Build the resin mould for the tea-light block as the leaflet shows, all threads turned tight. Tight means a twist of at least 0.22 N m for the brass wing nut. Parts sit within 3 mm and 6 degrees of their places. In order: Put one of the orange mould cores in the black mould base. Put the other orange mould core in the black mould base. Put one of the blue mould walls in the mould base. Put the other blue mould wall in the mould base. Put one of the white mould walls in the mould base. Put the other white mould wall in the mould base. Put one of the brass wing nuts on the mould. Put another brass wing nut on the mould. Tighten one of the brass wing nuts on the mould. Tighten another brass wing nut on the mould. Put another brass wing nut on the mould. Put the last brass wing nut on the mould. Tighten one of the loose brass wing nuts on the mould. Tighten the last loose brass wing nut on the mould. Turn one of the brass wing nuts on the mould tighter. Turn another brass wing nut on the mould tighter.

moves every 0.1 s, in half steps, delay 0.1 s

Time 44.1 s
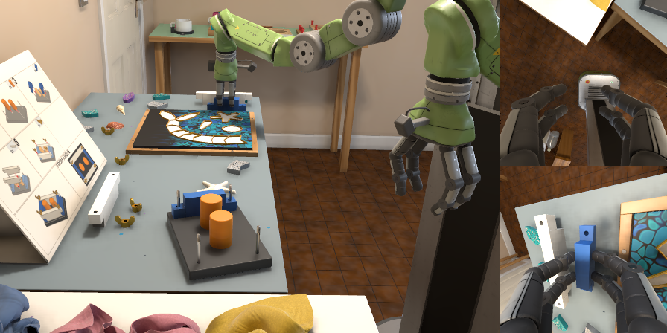C524 R486613645501594534495534406021t518483647i518519647m482518648r482482648e542560572 L568584426500600500448500585052t518534647i518466647m482466647r482534647e632549458

Rt500515492i500476489m500476488r500524488
Rt500517493i500475489m500474488r500525488
R501492499t500515494i500476489
R503470497
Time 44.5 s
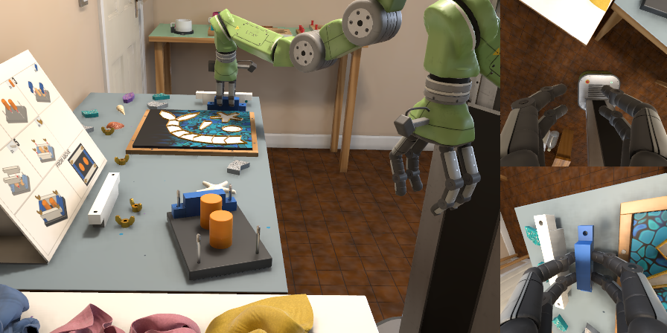C524 R486614645502594534495534406017t518484645i518518646m482517646r482484645e542560572 L568584426500600500448500585052t518534647i518466647m482466647r482534647e632549458

R501446490r500523490
R498434456500498500500
R496436415499496499500
R493456383499494499500
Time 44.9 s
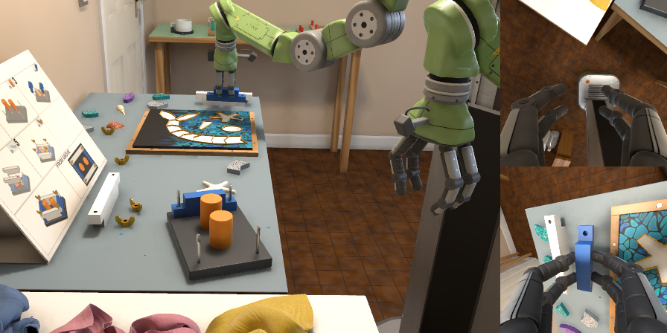C524 R485604640501594534496534406017t518484645i518518646m482517646r482484645e542559570 L568584426500600500448500585052t518534647i518466647m482466647r482534647e632549458

R492476367497494500500
R490490360496494499500
R490492363496494499500
R492494362496494499500
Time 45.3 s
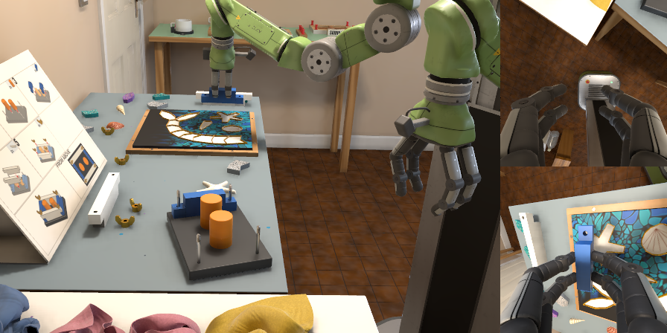C524 R483598613500594533500533406017t518484645i518518646m482517646r482484645e547561558 L568584426500600500448500585052t518534647i518466647m482466647r482534647e632549458

R492492362497492500500
R492492359497492500500
R492492359496492499500
R493490360496494499500
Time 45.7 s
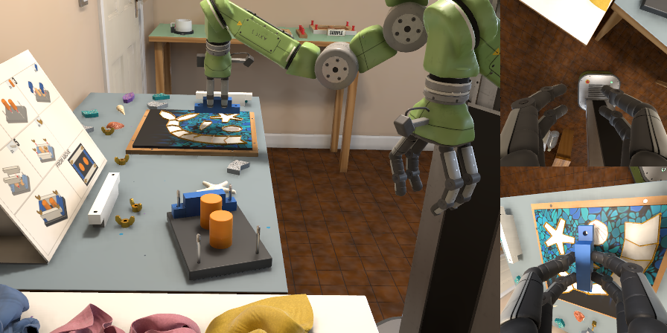C524 R480597580498595531506531405017t518484645i518518646m482517646r482484645e553563545 L568584426500600500448500585052t518534647i518466647m482466647r482534647e632549458

R496490360496492499500e509486467
R499492360496492499500e508486469
R502494360496492499500e502488469
R503492361496492499500
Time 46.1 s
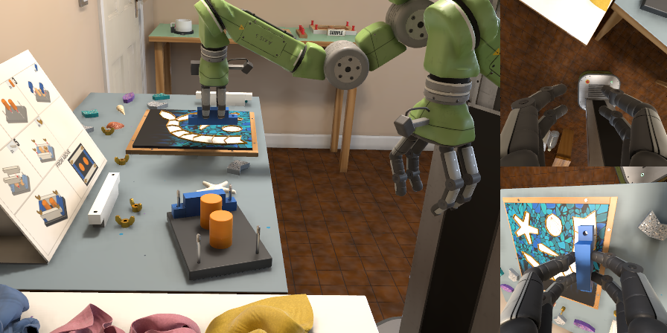C524 R479595555497595530510530405017t518484645i518518646m482517646r482484645e554561540 L568584426500600500448500585052t518534647i518466647m482466647r482534647e632549458

R504492360496492499500
R507492360494492500500
R509490361496492501500
R511490361497492500500
